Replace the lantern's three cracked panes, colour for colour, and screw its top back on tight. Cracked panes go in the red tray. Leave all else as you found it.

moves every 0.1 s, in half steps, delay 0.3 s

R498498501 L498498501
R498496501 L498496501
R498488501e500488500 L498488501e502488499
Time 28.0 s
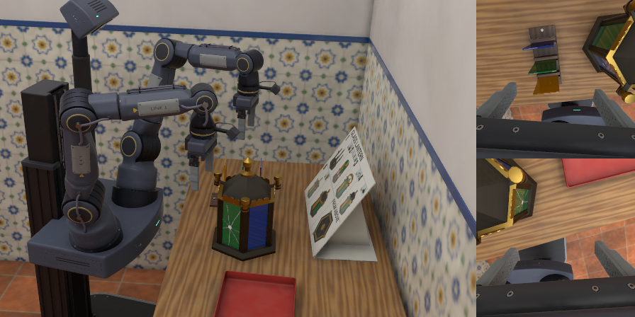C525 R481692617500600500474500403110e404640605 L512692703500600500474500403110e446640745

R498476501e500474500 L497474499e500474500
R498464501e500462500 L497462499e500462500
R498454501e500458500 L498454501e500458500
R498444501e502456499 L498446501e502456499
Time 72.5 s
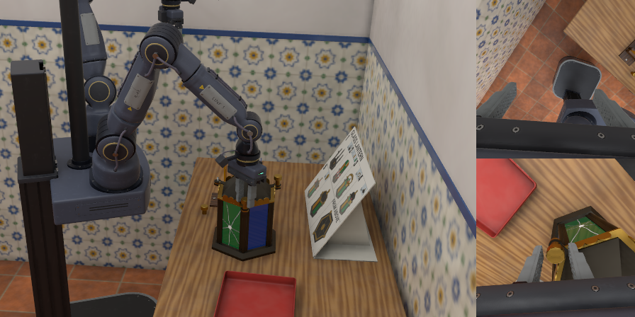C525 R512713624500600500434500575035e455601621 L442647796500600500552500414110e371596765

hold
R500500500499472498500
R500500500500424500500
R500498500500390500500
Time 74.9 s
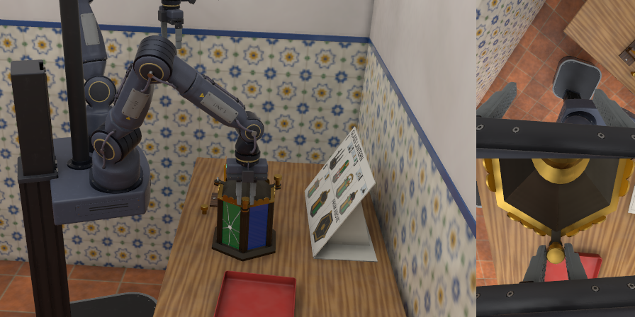C525 R512713624500600500598500518025e452606607 L442647796500600500552500414110e371596765

R499498498500452500500
hold
hold
hold
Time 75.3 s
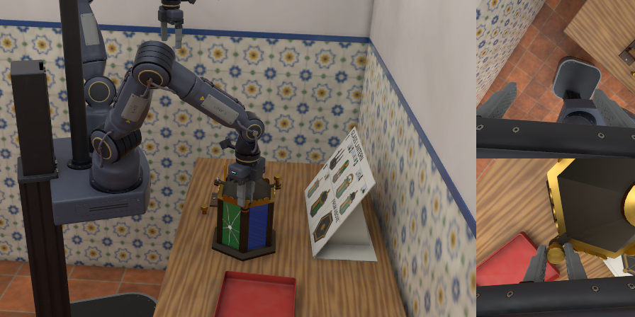C525 R512713624499600500559500580025e452608603 L442647796500600500552500414110e371596765

hold
R496500502499526498500
R496500502499574498500
R497498499500610500500
R499498498500622500500
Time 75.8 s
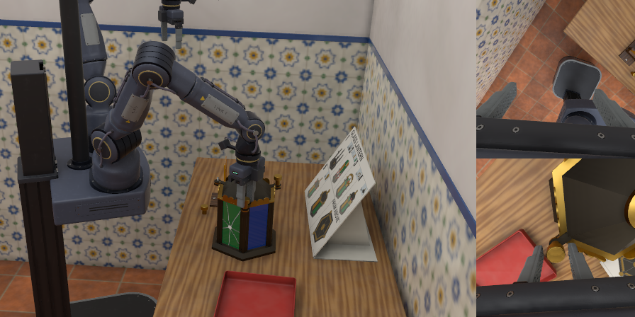C525 R512713624499600500558500582035e452608603 L442647796500600500552500414110e371596765

R500498500500626500500
R498498501500624500500
R497498499500622500500
R496498500500622500500
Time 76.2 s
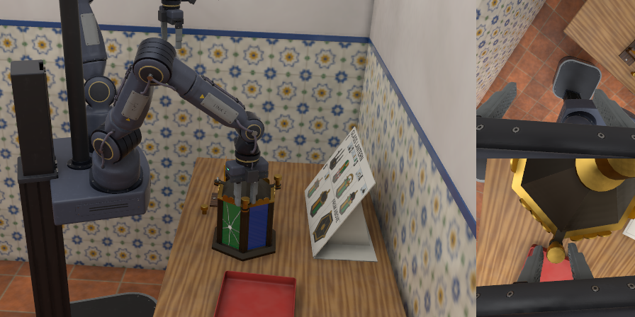C525 R512713624500600500596500527035e452607606 L442647796500600500552500414110e371596765

R497498499500626500500
R498498501500624500500e502496508
R498498501500624500500
R497500499500626500500
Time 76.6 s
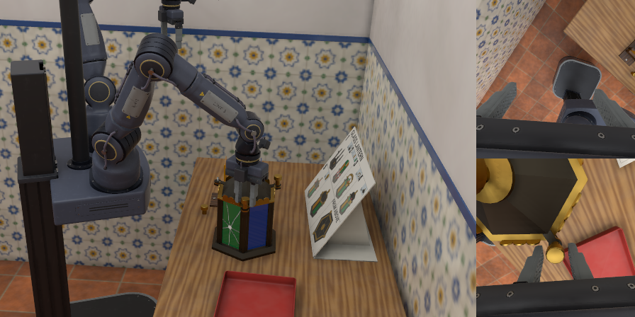C525 R512713624500600500582500442035e453605609 L442647796500600500552500414110e371596765

R497500499500624500500
R497498499500624500500
R498498501500624500500
R500498500499624498500
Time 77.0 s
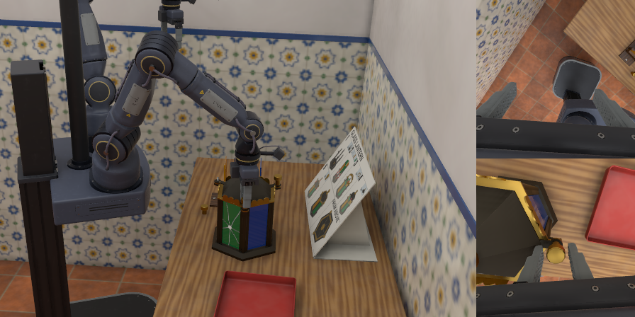C525 R512713624500600500506500400035e453604612 L442647796500600500552500414110e371596765

R497498499499624498500
R497498499500624500500
R497498499502622499500
R499500498500624500500
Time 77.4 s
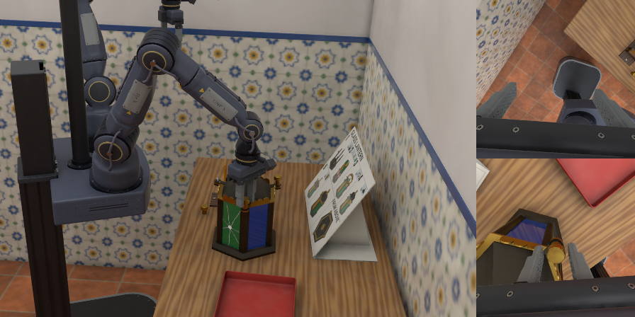C525 R512713624500600500425500434035e454603615 L442647796500600500552500414110e371596765

R497500499500622500500e503498510
R498498501500626500500
R497498499500596500500
R498498501499546498500
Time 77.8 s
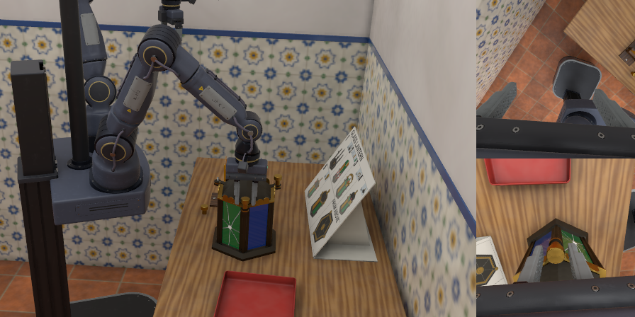C525 R512713624500600500401500517035e454602619 L442647796500600500552500414110e371596765

hold
R497498499500500500500
hold
R499500498500500500500
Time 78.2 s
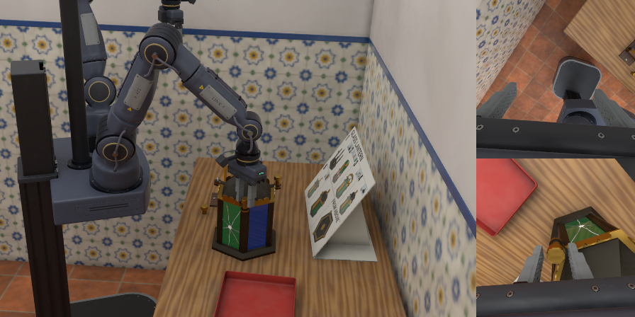C525 R512713624500600500433500574035e454601621 L442647796500600500552500414110e371596765

R498500501500500500485
hold
hold
hold
hold
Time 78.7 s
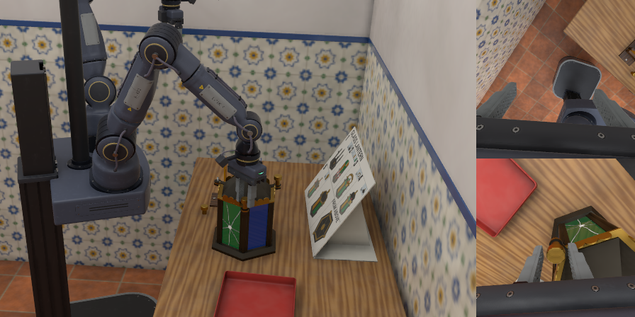C525 R512713624500600500433500575035e454601621 L442647796500600500552500414110e371596765

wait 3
R497498499
hold
R497498499500474500500
R497498499500426500500
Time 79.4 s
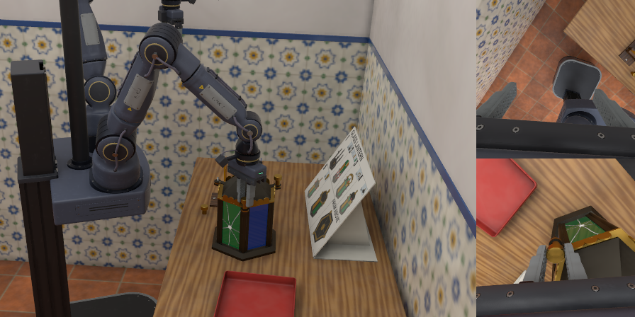C525 R512713624500600500433500575025e454601621 L442647796500600500552500414110e371596765

R497498499500390500500
R497498499500380500500
R497498499500376500500
R497498499500376500500
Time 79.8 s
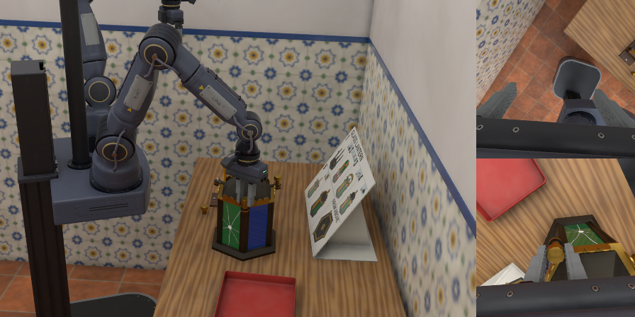C525 R512713624500600500412500547025e454601620 L442647796500600500552500414110e371596765

R497498499500378500500
R497498499500378500500
R497498499500378500500
R497498499500378500500e498508479
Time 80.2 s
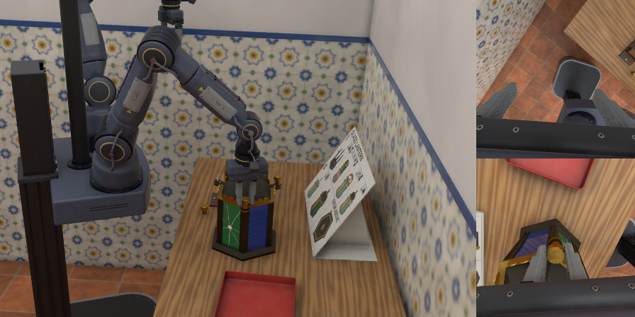C525 R512713624500600500408500460025e454602617 L442647796500600500552500414110e371596765

R497498499500374500500
R497498499500374500500
R498498501500374500500
R498498501500378500500
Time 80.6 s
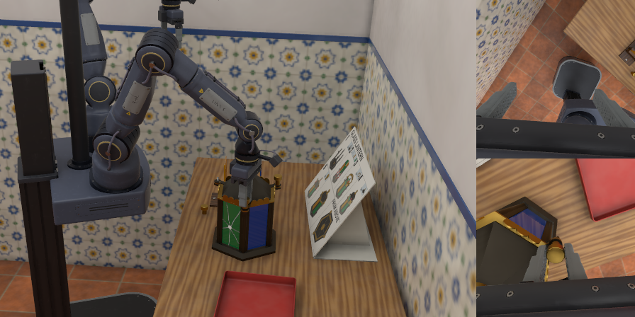C525 R512713624500600500472500404025e453603613 L442647796500600500552500414110e371596765

R498498501500378500500
R498498501500378500500
R498498501500374500500
R498498501500376500500
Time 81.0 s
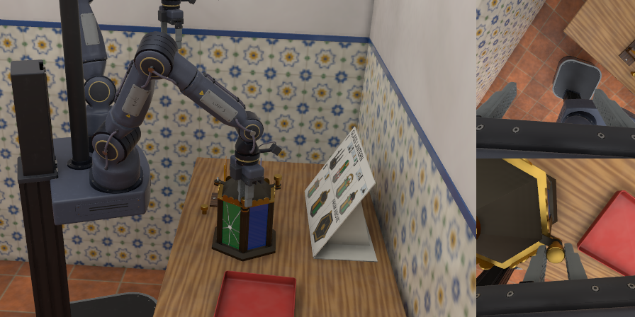C525 R512713624500600500558500419025e453604610 L442647796500600500552500414110e371596765

R498498501500374500500
R498498501500378500500
R497498499500376500500e498512479
R497498499500374500500
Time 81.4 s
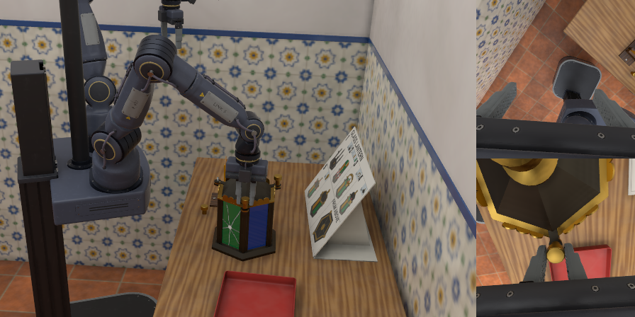C525 R512713624500600500600500495025e453606607 L442647796500600500552500414110e371596765

R497498499500402500510
R497498499500452500500
hold
hold
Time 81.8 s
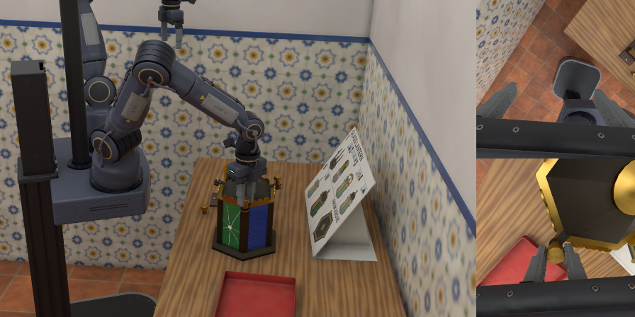C525 R512713624500600500567500575025e452608604 L442647796500600500552500414110e371596765

hold
hold
R498500501500528500500
R498500501500574500500
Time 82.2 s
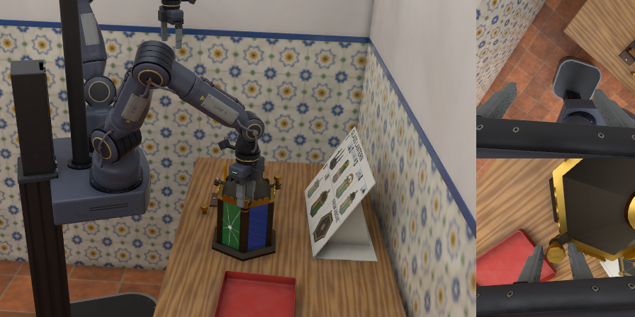C525 R512713624500600500557500582035e452608603 L442647796500600500552500414110e371596765

R498498501500610500500
R497498499500624500500
R497498499500624500500
R497498499500626500500
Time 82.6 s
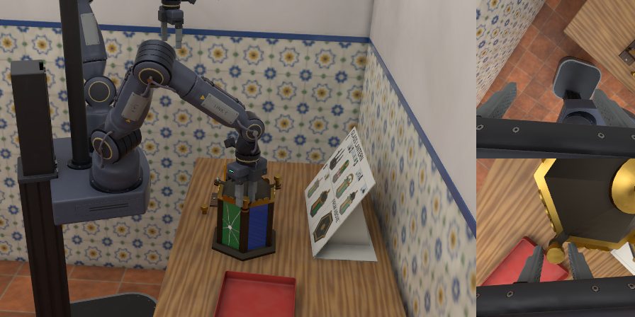C525 R512713624499600500582501557035e452608604 L442647796500600500552500414110e371596765

R497498499500622500500
R498498501500622500500
R498498501500624500500
R498498501500624500500e500496509
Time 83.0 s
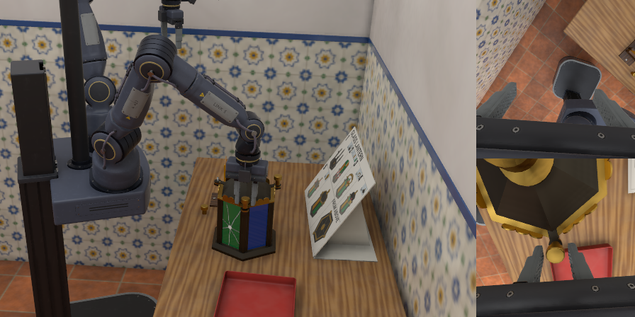C525 R512713624500600500598501482035e453606608 L442647796500600500552500414110e371596765

R497498499500622500500
R497500499500624500500
R498498501500624500500
R497498499500624500500
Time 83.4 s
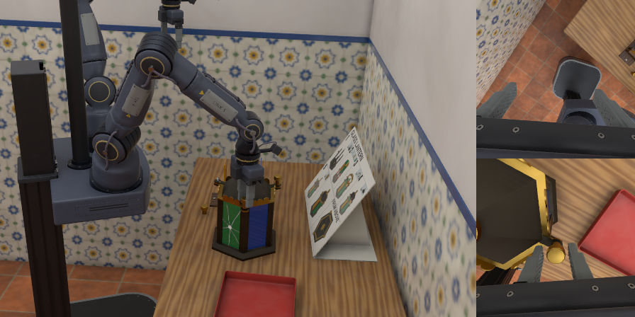C525 R512713624500600501538501408035e453604611 L442647796500600500552500414110e371596765

R499498498500622500500
R497498499500622500500
R498498501500626500500
R497498499500626500500
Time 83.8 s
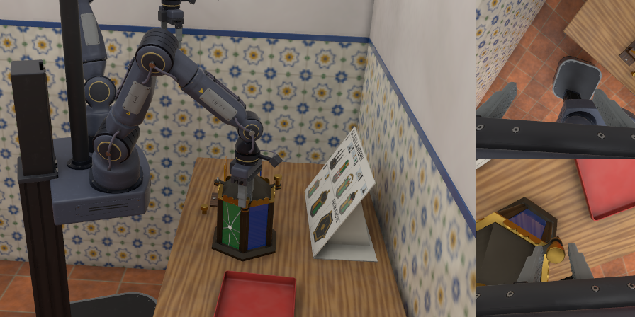C525 R512713624500600500451500413035e453603614 L442647796500600500552500414110e371596765

R497500499500626500500
R497500499500624500500e503498510
R498498501500624500500
R497498499500624500500
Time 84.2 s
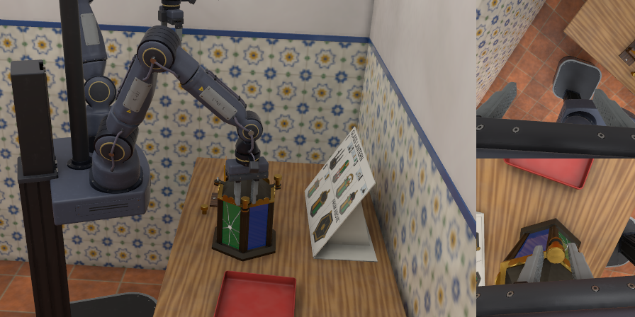C525 R512713624500600500401500484035e454602617 L442647796500600500552500414110e371596765

R498498501499598498500
R497500499499550498500
hold
hold
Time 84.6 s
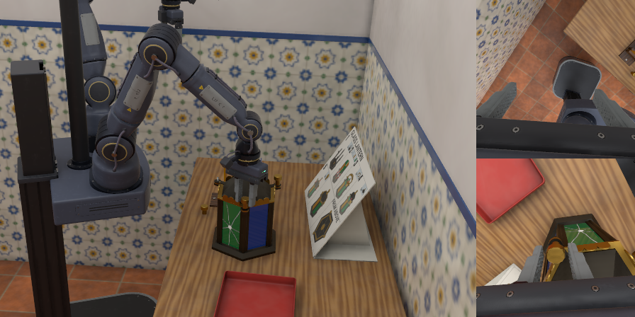C525 R512713624500600500425500566035e454601620 L442647796500600500552500414110e371596765

hold
R500498500500500500485
hold
hold
hold
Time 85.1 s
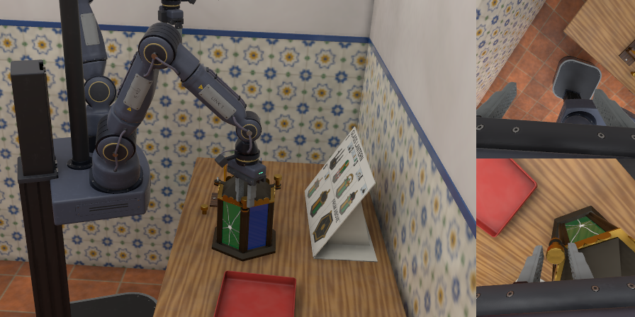C525 R512713624500600500434500575035e454601621 L442647796500600500552500414110e371596765

hold
hold
R497498499500472500500
R497498499500424500500
R497498499500390500500
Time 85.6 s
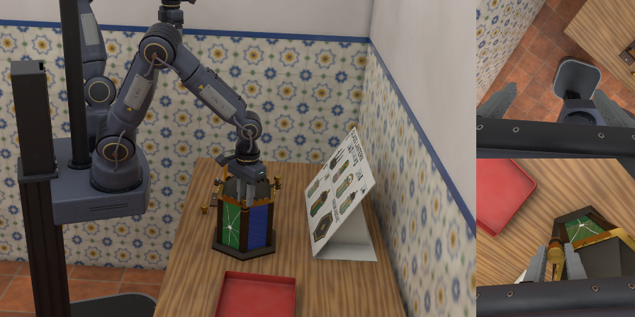C525 R512713624500600500434500575025e454601621 L442647796500600500552500414110e371596765

R497498499500378500500
R497498499500376500500
R497498499500378500500
R497498499500378500500
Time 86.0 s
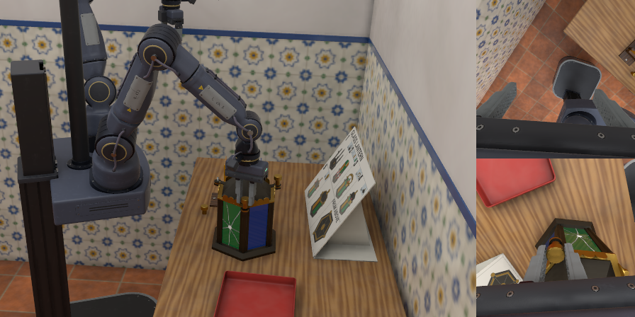C525 R512713624500600500404500527025e454601619 L442647796500600500552500414110e371596765

R499498498500374500500
R499498498500374500500e498508479
R499498498500376500500
R499498498500374500500
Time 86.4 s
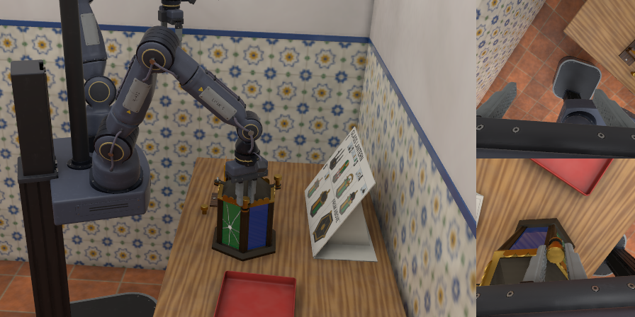C525 R512713624500600500418500442025e453602616 L442647796500600500552500414110e371596765

R500498500499376498500
R500498500499378498500
R500498500500378500500
R498498501500376500500
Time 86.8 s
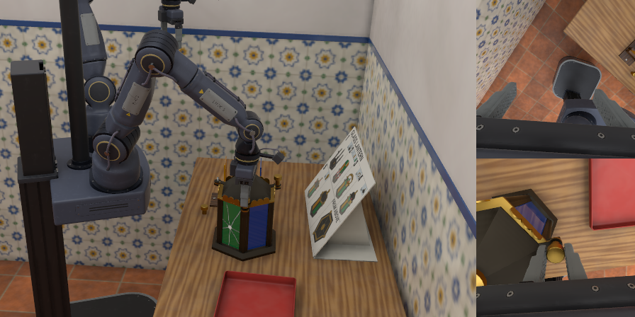C525 R512713624500600500496500400025e453604612 L442647796500600500552500414110e371596765

R498498501500378500500
R498498501500376500500
R498498501502374499500
R498498501502376499500e498510479
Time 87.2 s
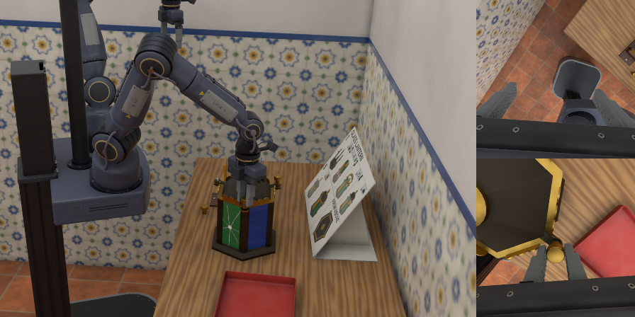C525 R512713624499600500575500433025e453605610 L442647796500600500552500414110e371596765

R498498501500378500500
R498498501500376500500
R497498499500374500500
R497498499502404499500
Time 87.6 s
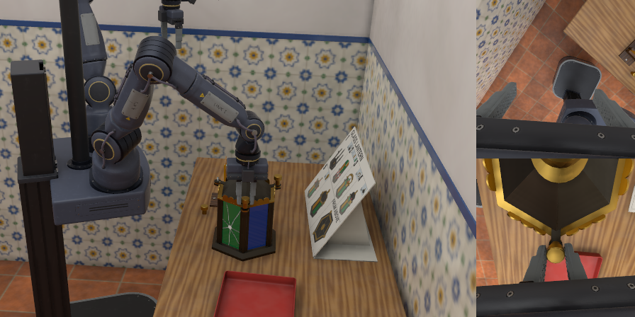C525 R512713624500600500599500517025e452606606 L442647796500600500552500414110e371596765

R497500499502450499500
hold
hold
R498486501
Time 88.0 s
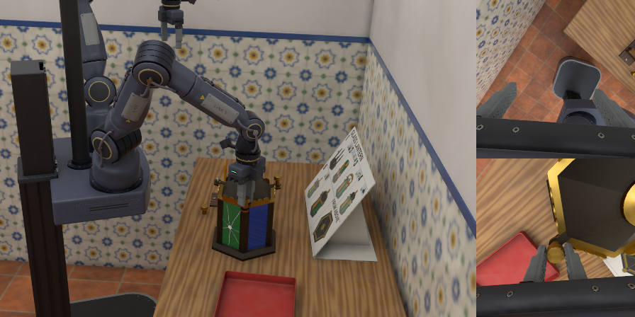C525 R512713624500600500559500581025e452608603 L442647796500600500552500414110e371596765

R497474499
R496468497500506500500
R492474493500516500500
R483496479500540500500
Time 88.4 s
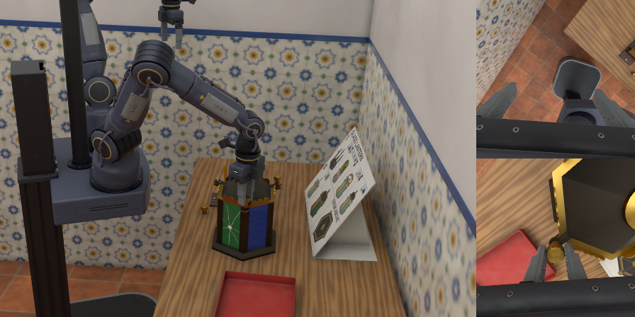C525 R512711624500600500558500582025e452608603 L442647796500600500552500414110e371596765

R474522466500564500500
R468540458500580500500
R467544456500586500500
R466546454500590500500
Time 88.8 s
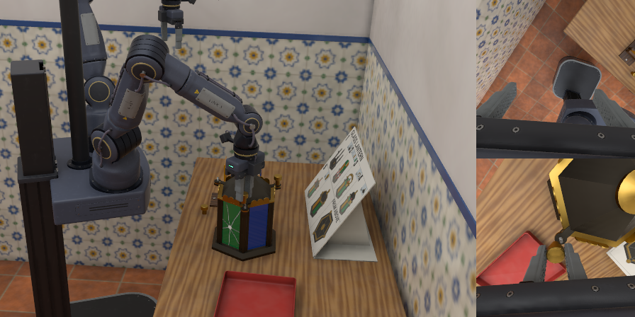C525 R510709621500600500573500568025e448605605 L442647796500600500552500414110e371596765

R466546452498592501500
R466544452498590501500
R464546453500592500500
R466546454499590498500e506512486
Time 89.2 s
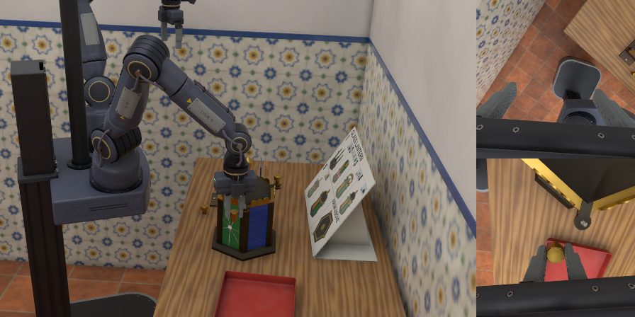C525 R503719611500600501599500511025e448605604 L442647796500600500552500414110e371596765

R466546452500592500500
R466544454500590500500
R466544454500590500500
R466544454500590500500
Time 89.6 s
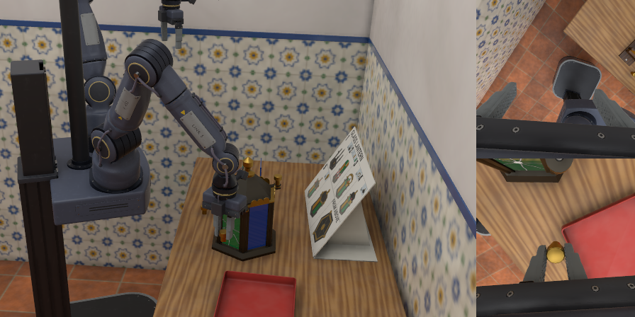C525 R497729601500600500585500447025e449607602 L442647796500600500552500414110e371596765

R466546452498592501500
R466546452498592501500
R466544454500590500500
R467542456500586500500
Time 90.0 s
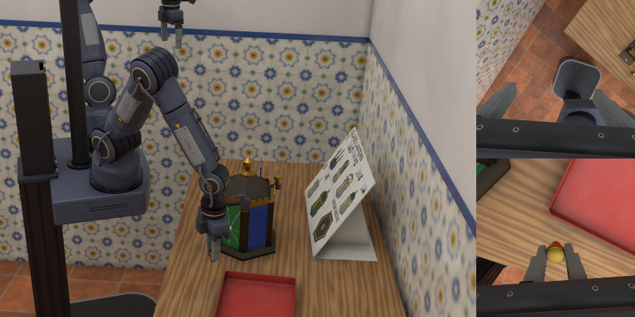C525 R490739591500600501534501406025e453611600 L442647796500600500552500414110e371596765

R468544458500582500500
R476542469499560498500
R484542481499538498500
R491534491498518501500
